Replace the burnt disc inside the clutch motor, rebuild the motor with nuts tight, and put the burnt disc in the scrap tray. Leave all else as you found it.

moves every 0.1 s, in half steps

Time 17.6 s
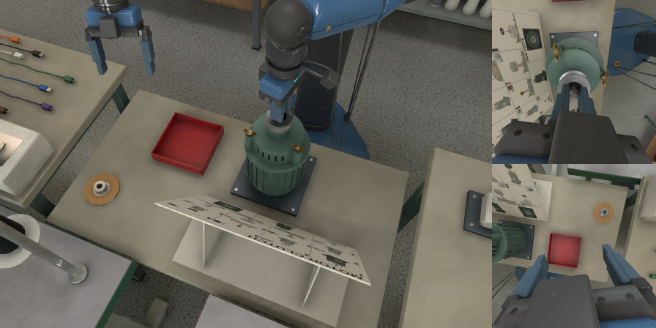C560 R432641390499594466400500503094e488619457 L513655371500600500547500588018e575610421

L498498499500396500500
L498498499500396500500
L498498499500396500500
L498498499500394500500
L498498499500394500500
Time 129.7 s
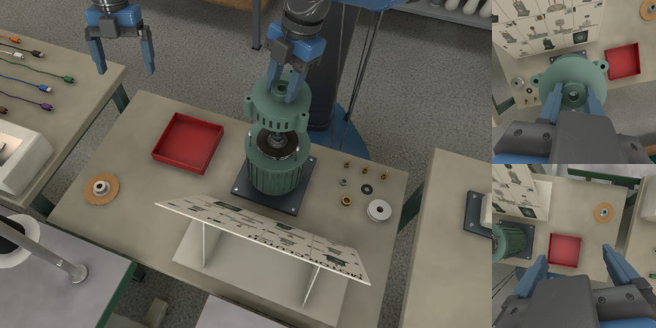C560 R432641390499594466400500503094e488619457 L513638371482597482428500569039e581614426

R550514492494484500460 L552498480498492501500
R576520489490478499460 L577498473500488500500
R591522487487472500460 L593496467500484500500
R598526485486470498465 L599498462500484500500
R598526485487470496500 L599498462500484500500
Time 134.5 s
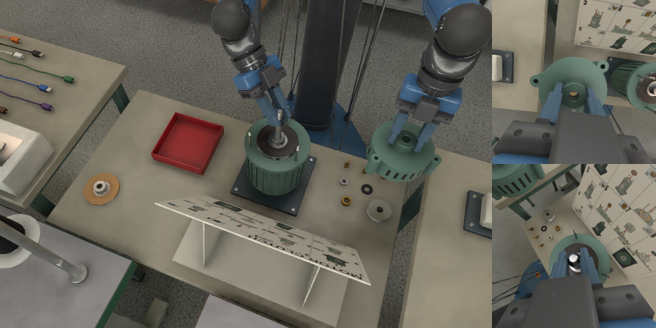C560 R514658370544577453426500432023e502620477 L573651349489597477409500541039e603619435

R500442500
R496452501500502500500
R479474506500508500500
R456492514500514500500
R435502523500522500500
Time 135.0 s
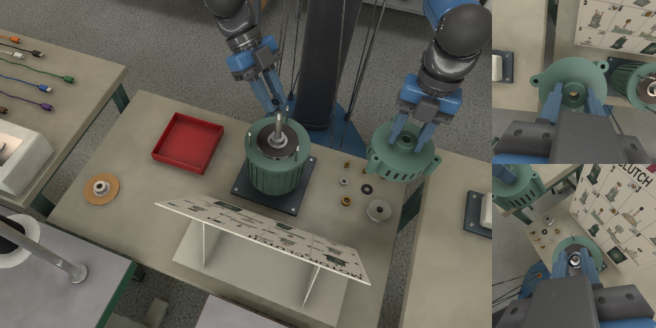C560 R509648371541577450423500437023e503620477 L573651349489597477409500541039e603619435

R419504526500530500500
R414506529500532500500
R412508528499532502500
R415512527499532502500
R415516525502532501500
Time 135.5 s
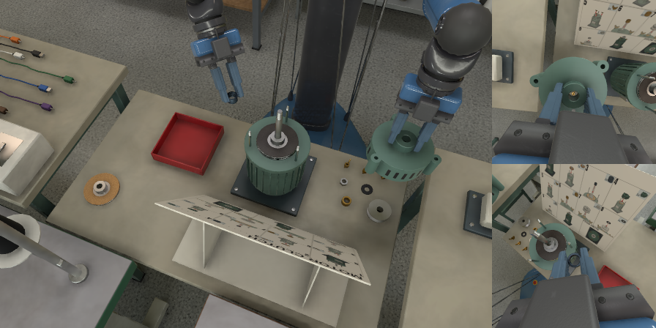C560 R486650378525576440408500461023e509618483 L573651349489597477409500541039e603619435

R417522528504532499500
R419526528508532500500
R421530529513534498500
R423534529516534494500
R424540530517532492500
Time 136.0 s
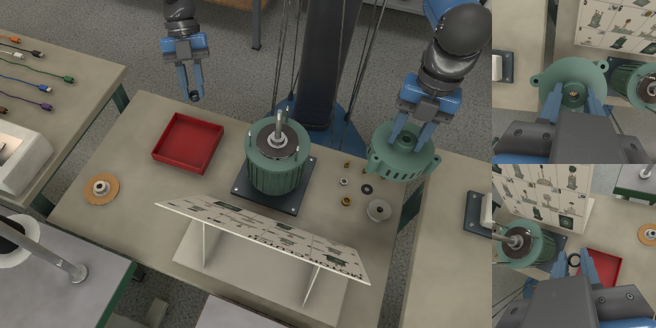C560 R464658386509581443401505491023e511619479 L573651349489597477409500541039e603619435

R427542529514532494500
R428546527511532497500
R430550525504532501500
R430552525501532504500
R433554524498532506500
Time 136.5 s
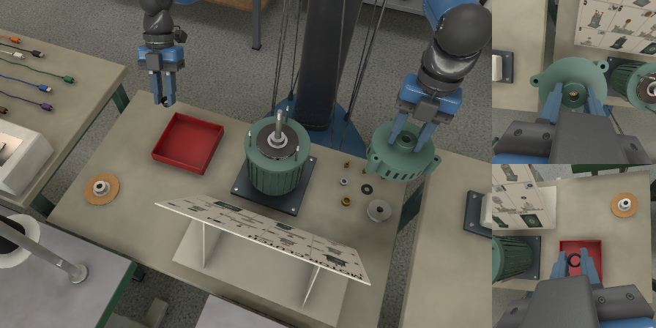C560 R446670392497585448402508519023e509620474 L573651349489597477409500541039e603619435

R433558522493532508500
R433560522490532514500
R433558522489532516500
R433558522490532514500
R439562522493532510500
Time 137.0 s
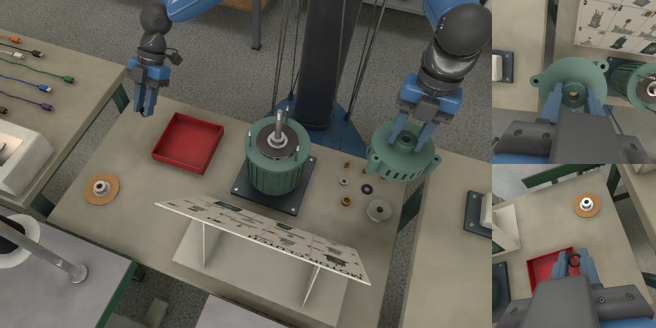C560 R425688398471579446413502550023e507620472 L573651349489597477409500541039e603619435

R448566520496532507500
R455574518499526504500
R464584515501516502500
R478588510
R488586505500502500500
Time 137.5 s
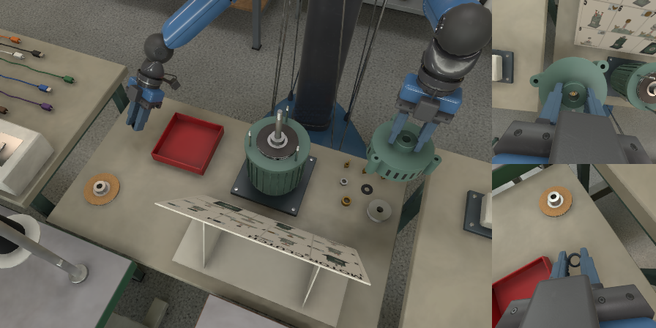C560 R414709402458577451424500565023e496620464 L573651349489597477409500541039e603619435

R495572503
R499554502
R501536502
R501522502
R499512502
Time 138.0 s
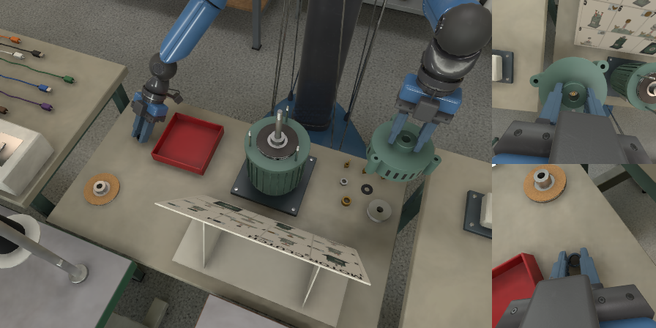C560 R413723402458577451424500565023e483618457 L573651349489597477409500541039e603619435

R500504500
hold
hold
R502500501500500500520
hold
R500500500
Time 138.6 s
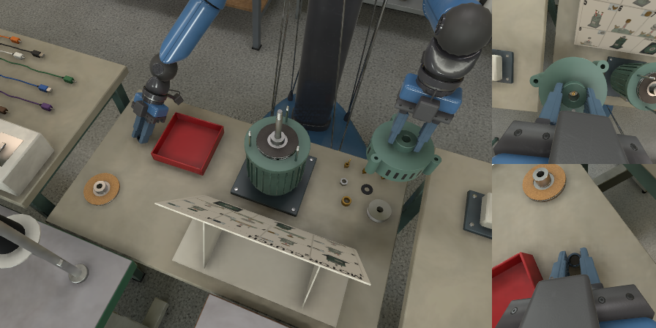C560 R413724402458577451424500566023e483618457 L573651349489597477409500541039e603619435

hold
hold
hold
hold
hold
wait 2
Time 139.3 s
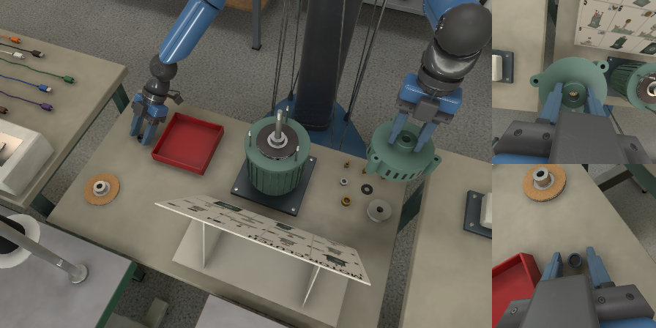C560 R413724402458577452424500565043e482618457 L573651349489597477409500541039e603619435

R500476500
R501452498500498500511
R509428498500484500500
R518410495500468500500
R536404490500458500500
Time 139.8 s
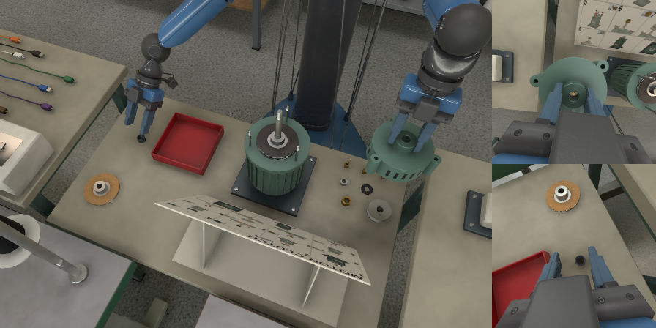C560 R416706401466577446415500552054e495620464 L573651349489597477409500541039e603619435

R555408483500454500500
R576422476501454496500
R591438473502456492500
R600448473507456490500
R604452474510456488500
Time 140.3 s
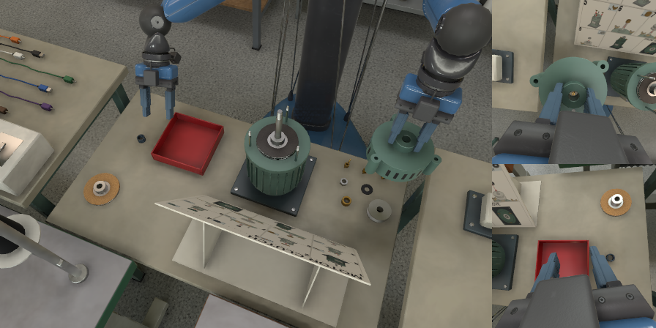C560 R436689396492580441402503518054e507620471 L573651349489597477409500541039e603619435

R605454475510456486500
R607456475510456486500
R606456473502454492500
R606456473494452498500
R606456473487456502500
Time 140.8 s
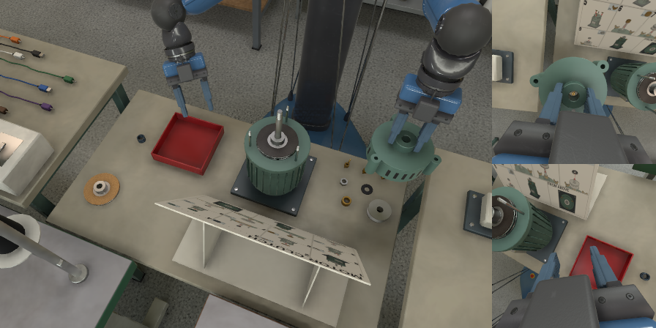C560 R468675389522583448404508473054e510619477 L573651349489597477409500541039e603619435

R605454470484462506500
R605456470482462505500
R607458471480460503500
R607462471487460500500
R605468468496460499500
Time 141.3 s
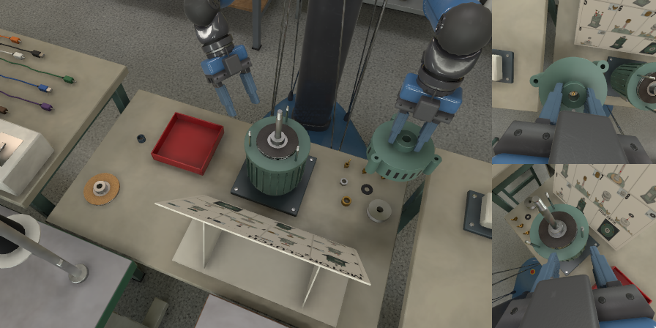C560 R497664382537578449420499441054e510618485 L573651349489597476409500541039e603619435

R595478455499470498500
R583488443499484498500
R563496448
R543500461
R521500477
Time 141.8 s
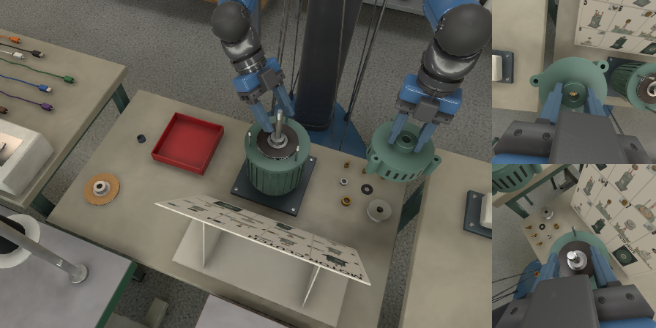C560 R514662370543577453426500432054e503620477 L573651349489597477409500541039e603619435

R508500494
hold
hold
R498522499
R498546499
